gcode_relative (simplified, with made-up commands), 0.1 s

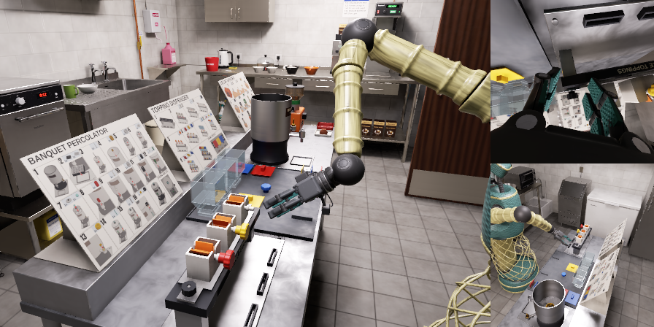R 732 -21 128, 82 8 -57, 21 88 42, 52. Base. Camera 642 829 614, 19 -91 -38, -98 -21 0

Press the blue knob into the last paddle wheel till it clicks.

G91 G1 X4.8 Y-18.6 Z-3.3 A1.7 B3.4 C-1.1 S51.6
